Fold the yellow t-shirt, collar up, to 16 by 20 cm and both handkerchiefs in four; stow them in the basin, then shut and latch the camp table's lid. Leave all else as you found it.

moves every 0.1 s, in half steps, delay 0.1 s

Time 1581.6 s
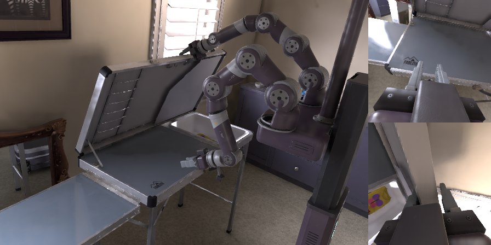C522 R508584689435560547451420534048e598523625 L523668556428547551558500581032e543577538

R485496513 B487500500
R485494513 B488500500
R486494512 B490500500
R488494511 B490500500
R490494510 B491500500
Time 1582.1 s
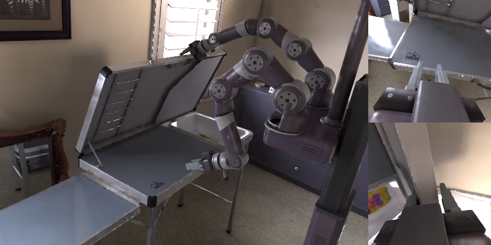C522 R508584689435560547451420534049e600528623 L528668553428547551558500581032e548577534

R493496507 B492500500
R493496507 B494500500
R493494505 B495500500
R495496503 B496500500
R497496502 B497500500
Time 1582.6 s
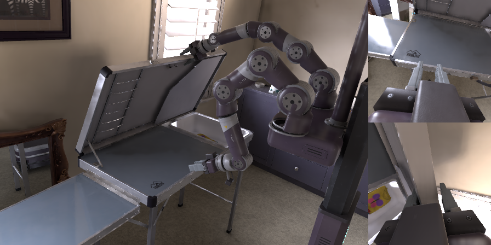C522 R508584689435559547451420534049e601532623 L531668551428547551558500581032e551577533

hold
hold
L502498499
hold
hold
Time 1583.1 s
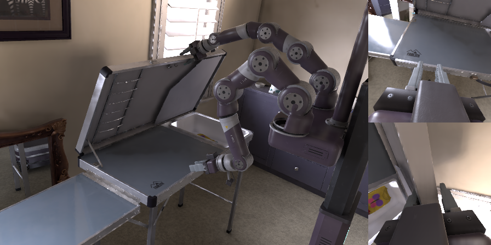C522 R508584689435559547451420534049e601532623 L531668550428547551558500581032e551577532

R510500493501500502500
R519506485
R526510477502500503500
R529512475502498506500
R531514471502498506500
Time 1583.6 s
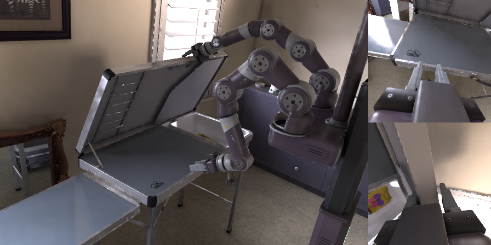C522 R513586685433557548454418533049e604527620 L531668551428547551558500581032e551577532

R532514473503500505500
R532516473
R532516473502498503500
R530516472502500503500
R530518472502500503500
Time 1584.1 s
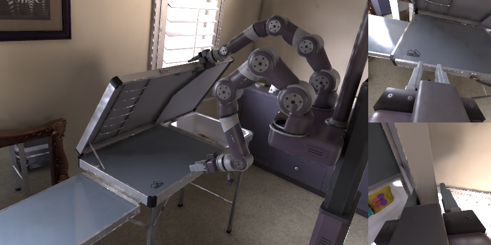C522 R522592679431553550457415530049e608523617 L531668551428547551558500581032e551577532

R528518474502500503500
R528518474503500505500
R528518474
R526520475502500503500
R521516478502500503500
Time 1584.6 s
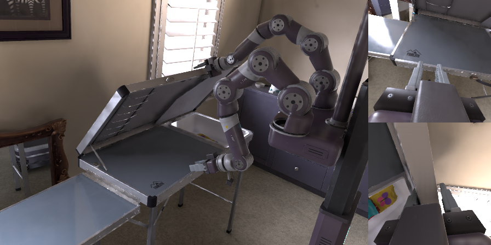C522 R529599673430549551460413529049e611522615 L531668551428547551558500581032e551577532

R515510480502498503500
R514508481501498504500
R518514480501498504500
R523518477502500503500
R526522477503500505500
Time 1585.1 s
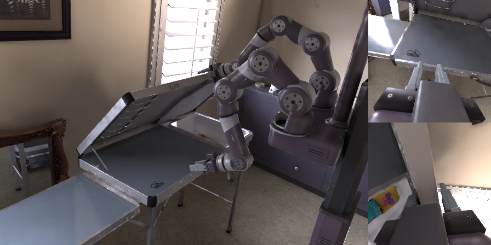C522 R535604668428547551462412527049e611523614 L531668551428547551558500581032e551577532

R526522477503500505500
R526524477502500503500
R524522479503500505500
R524524479503500505500
R524524479503500505500
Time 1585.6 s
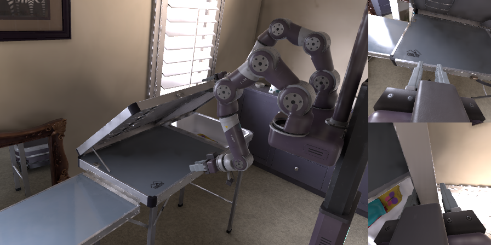C522 R541612664426542552465409524049e611527615 L531668551428547551558500581032e551577532

R524526479
R524526479502500503500
R522526480503500505500
R522528482503500505500
R519524485
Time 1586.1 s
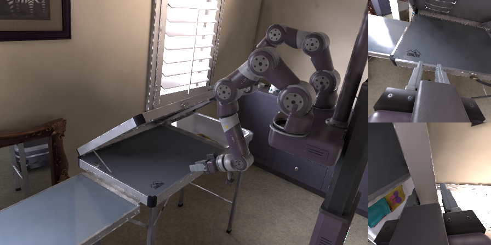C522 R548621659425539554468408522049e609534616 L531668551428547551558500581032e551577532

R514516488502500503500
R509508492
Re537520477
hold
R501492497
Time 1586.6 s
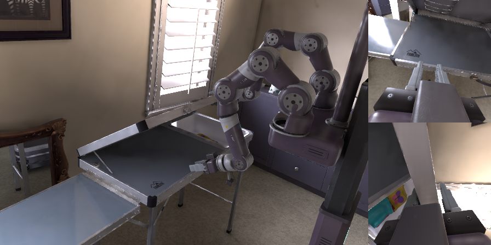C522 R550625658425537554469407521049e608537616 L531668551428547551558500581032e551577532

hold
Re538514474
Re539514476
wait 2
R505502494499500503500 L503500501
R510510490501500504500 L506502501501500502500
R515520487502498503500 L507504503
R516524484502498503500 L509504503502500503500
R519528485502500503500 L509504503
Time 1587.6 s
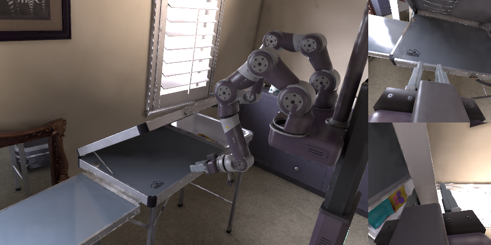C522 R552629656423535554471406520049e607542618 L532669551428546551558500581032e553579534

R519528485503500505500 L509506503504500502500
R519528485503500505500 L509506506
R519528485502500503500 L509504506502500503500
R517528486502500503500 L511506505
R515530487502500503500 L511506505501500502500
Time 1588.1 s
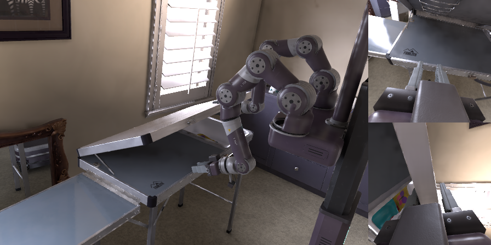C522 R556638653422531554475405518049e605553619 L534671553427543552558500581032e556583538

R515530487502500503500 L511506505502500503500
R515530487502500503500 L509506506
R514530488502500503500 L510506508501500502500
R514530488502500503500 L512506506501500502500
R514530488502500503500 L512506506502500503500
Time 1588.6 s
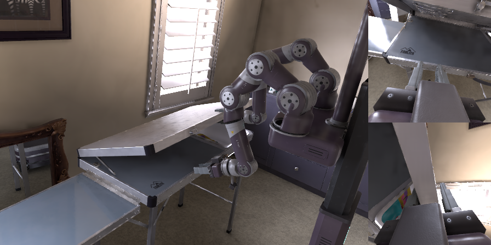C522 R560648650421527555478404516049e604565619 L537673555426541553558500581032e561586542

R514530488502500503500 L512506506
R512530489502500503500 L510506508502500503500
R512532489502500503500 L509508506
R512532489 L511508505501498502500
R510530490501500502500 L510506508502500503500
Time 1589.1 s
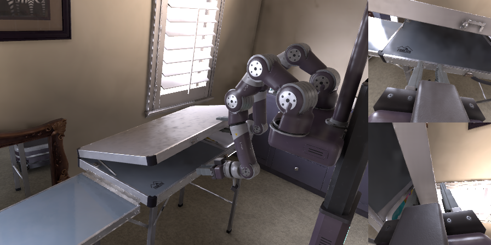C522 R562658648420523556481403513049e605578619 L539675557425539553558500582032e567590546

R510532490502500503500 L512506506
R510532490502500503500 L512506506502500503500
R510532490502500503500 L511506505
R509532492 L509504506504500502500
R509532492501500502500 L509506506
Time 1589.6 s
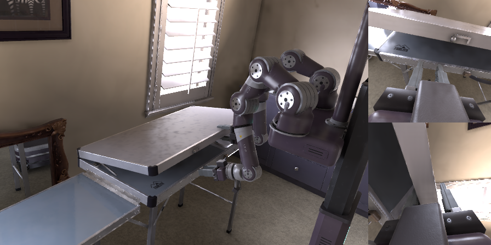C522 R564668647419519556485402511050e607591618 L542677560424536554558500582032e573593549

R509532492502500503500 L509506506501500502500
R507534493 L507504507502500503500
R507532493501500502500 L506504505
R505526494 L505504504501500502500
R505518494500500500500 L504504502
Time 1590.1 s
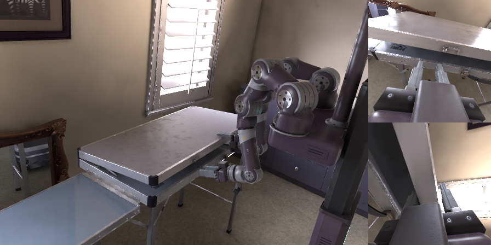C522 R565679646419515557488401508050e610603616 L544679562423533555558500581032e577596551

hold
R504498495
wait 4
L502498496
hold
hold
hold
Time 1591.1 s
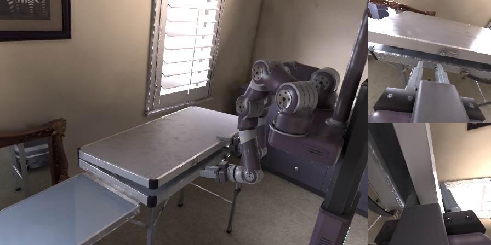C522 R565681646419514557488401508050e610605615 L544680562423533555558500581032e578596552

R505496494 L501500504503500505500
R505498494 L499504516506498508500
R507500493 L495506525508498512500
R507500493 L494508531509500513500
R507500493499502498500 L493508532509500513500
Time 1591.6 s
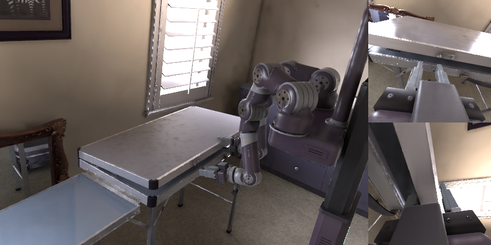C522 R566682646419514557488401508049e610605615 L543681568420524556557500582032e582602553

R505500494 L490504531509500513500
R504502495 L487504531509500513500
R504500495 L486504529509500513500
R504498495 L487502523508500512500
R504498495 L490500517506500508500
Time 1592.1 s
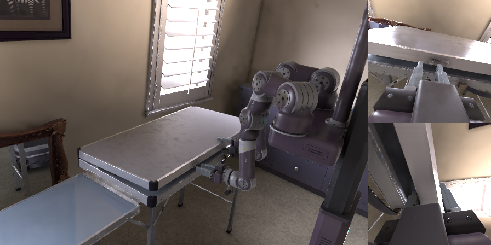C522 R566683645419515557488401509049e610607614 L539683577418509557557500582032e583610552

L495498506
hold
hold
hold
hold
L500498500
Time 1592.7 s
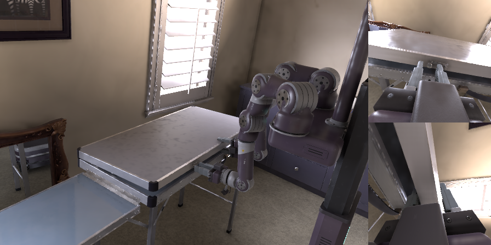C522 R566683645419515557488401509049e611607614 L538683578418507557557500582032e583611552

L498500501
L496500501
L496498501
L495498503
L495498503
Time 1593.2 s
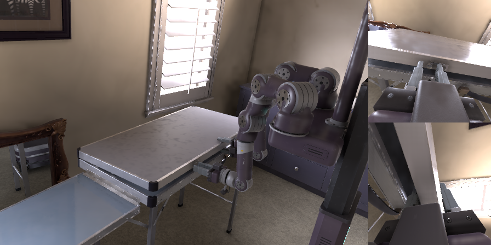C522 R566683645419515557488401509050e611607614 L537683579418507557557500582032e582611552

L494498502
L494498502
L494498502
L494498502500502500497
L494498502
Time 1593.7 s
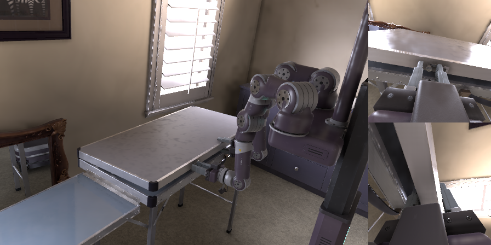C522 R566683645419515557488401509050e611607614 L535683580418507557558500582031e580611551

L494500502
L494500502
R501496497500500500500 L501498497
hold
R501496497
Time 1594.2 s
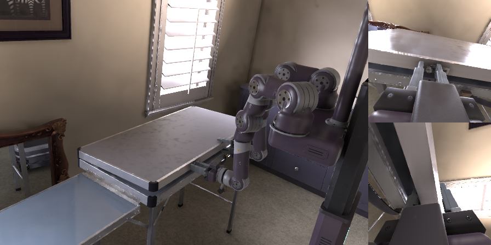C522 R566684645419515557488401509050e611607614 L534684581419507558558500582029e579611551

L502498499
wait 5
L499498498
hold
L497498499
L496498501
hold
R501498497 L501498497
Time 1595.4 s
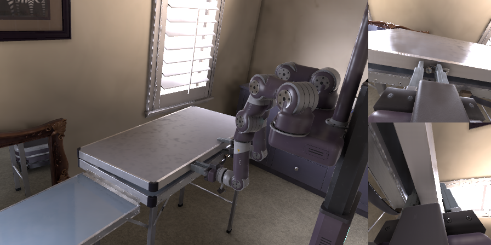C522 R566684645419515557488401509050e611607614 L534684581419507558558500581029e579611551

hold
hold
hold
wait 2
L501500497
L501502497501500502497
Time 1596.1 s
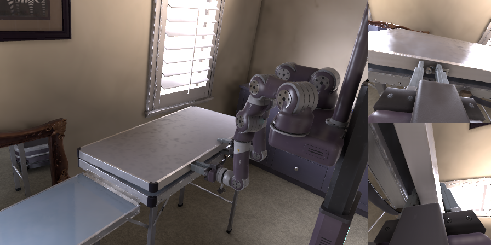C522 R566684645419515557488401509050e611608614 L534684581419507558558500582029e580611551

L502504496
L502504496502498499496
L502506496
L502506496
L501504497
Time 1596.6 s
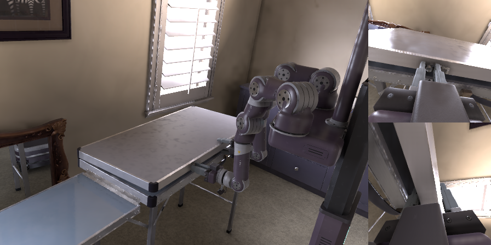C522 R566684645419515557488401509050e611608614 L534686581418506557557499582022e580613550

L501502497
hold
hold
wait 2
L501498497500500500478
hold
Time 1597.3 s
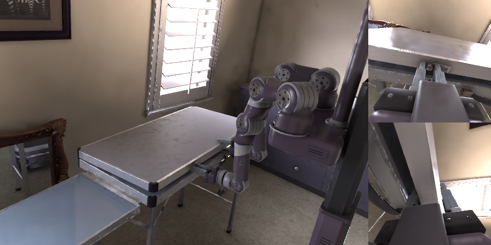C522 R566684645419515557488401509050e611608614 L534686581418507557557500582014e580614550

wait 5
L501496497
L501492497
L501492497
L501492497
L501492497
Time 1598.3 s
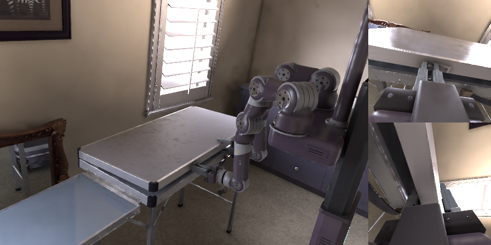C522 R566684645419515557488401509049e611607614 L534686581418507557557500582015e580613551

hold
hold
R507496493
R514494488500500500503
R522494482
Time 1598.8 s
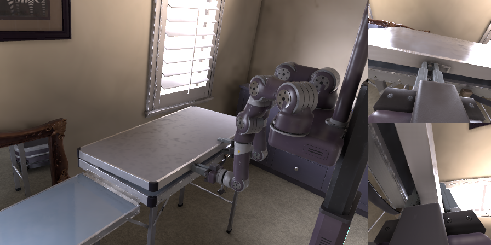C522 R567684645419515557488401509051e611607614 L534686581418508557557500582015e580613551

R527494479
R527494479
R528494481
R528492481
R527492479
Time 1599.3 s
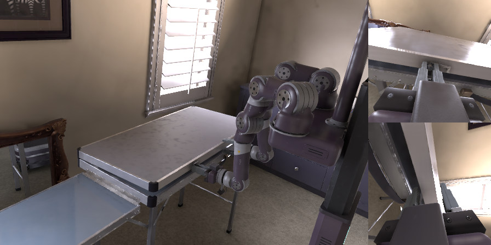C522 R574682640419515557487401509051e612607613 L534686581418508557557500582015e580613551

R522494482
R515494487
R509496492
hold
hold
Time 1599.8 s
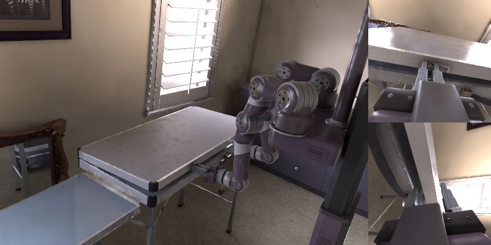C522 R578682637419515557488401509051e613607612 L534686581418508557557500582015e580613551

hold
hold
hold
R499496496
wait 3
R511498502493502505500
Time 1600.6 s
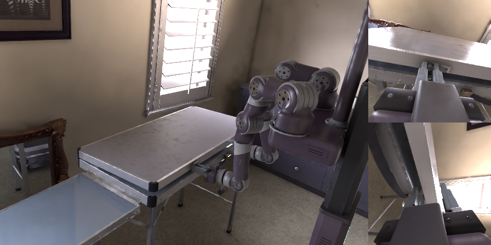C522 R577682637419515557488401509051e613607612 L534686581418508557557500582015e580613551

R519498506488502511496
R526498513480504516500
R531500517475504520496
R531500517475504520500
R531500517473504521497
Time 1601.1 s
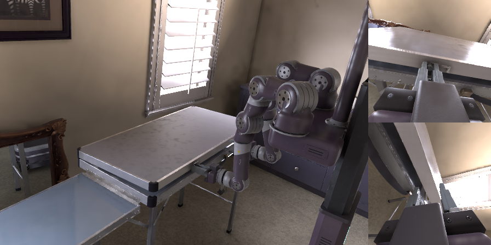C522 R583682640419514557501403525046e621608619 L534686581418508557557500582015e580613551

R530500518473506521500
R526500521473506521500
R524500520473504521500
R524502520473504521496
R522504519475504520500
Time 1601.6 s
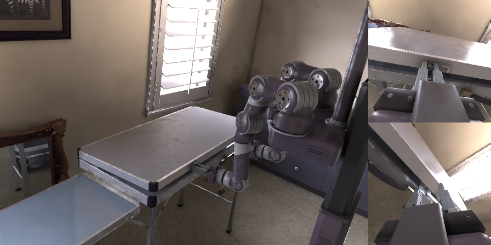C522 R591683647419513557521415548038e632609627 L534686581418508557558500582015e580613551

R522504519473504521500
R521504520473504521500
R521506520475504520497
R521506520475504520500 L501492497
R519504521473504521500
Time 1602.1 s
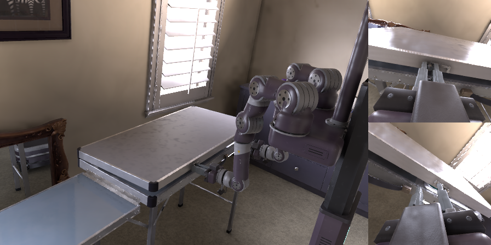C522 R596685653419511557538435566036e641612631 L534685581418508557558500582015e580613551

R518506519473504521500
R518506519474504523497
R518506519473502521500
R515506519475502520500
R514506520475504520500
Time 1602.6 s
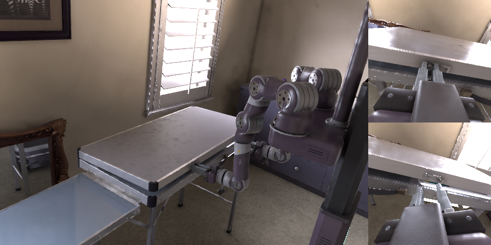C522 R601687659418509557550463578033e649615634 L534685581418508557557500582015e580612551

R514506520473504521500
R514506520474502523500
R512506521476502521497
R511506516480502516500
R508504512484502511500
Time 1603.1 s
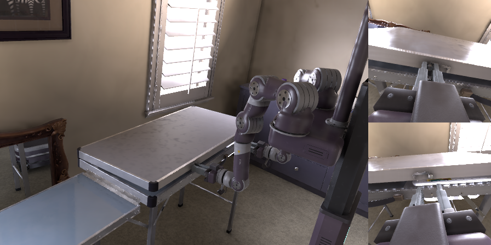C522 R605690665418507557557493582030e653618634 L534685581418508557557500582015e580613551

R505500507492502506500
hold
hold
R502496496500500500500
hold
R501498497
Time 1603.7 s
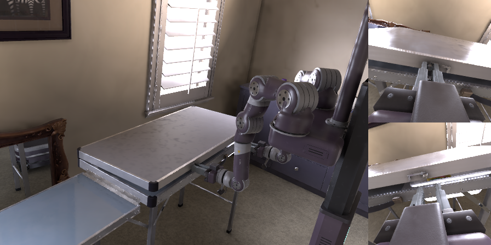C522 R606690666418507558558500582030e654618635 L534685581418508557557500582015e580613551

hold
hold
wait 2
L501498497502500503500
L501500497
L501500497502500503500
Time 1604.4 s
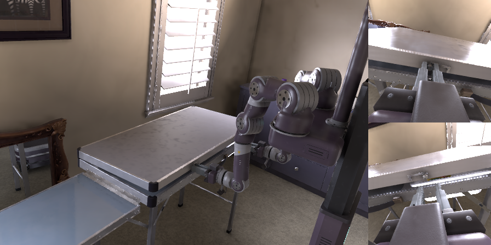C522 R605690666418507558558500582030e654618634 L534686581418507557557500582015e580614550

L501502497
L501502497502500503500
L501502497
L501502497502500503500
L501500497
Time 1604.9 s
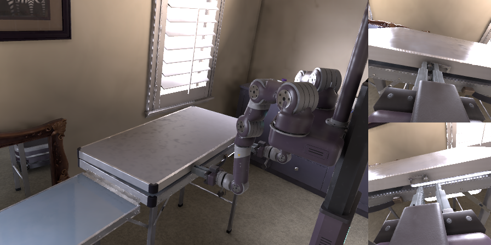C522 R605690666418507558558500582030e654618634 L534688581418505557557500582015e581617549

L501500497502500503500
L501502497
L501502497502502503500
L501502497
L501502497502500503500
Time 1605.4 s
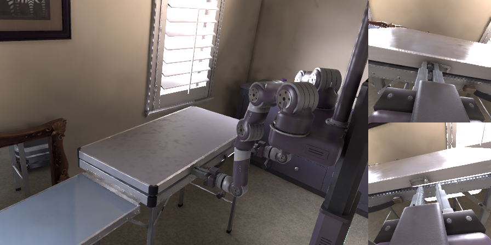C522 R605690666418507558558500582030e654618634 L535690581419504558558500581015e581619547

L501502497
L501500497
hold
L501496497
hold
hold
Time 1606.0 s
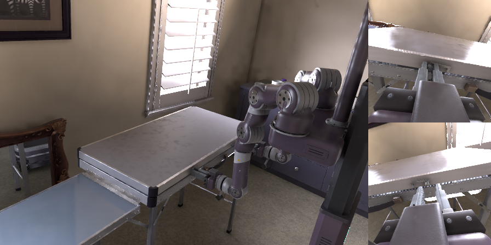C522 R605690666418507558558500582030e654618634 L535692581418503558558500582015e582621547

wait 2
R501498497 L501496497
R501502497 L501498497
R501504497e499508503 L501502497e500508500
R501504497e498508504 L501502497e500512500
R502504499e499508503 L501502497e500512500
R502504499 L501504497e501512502
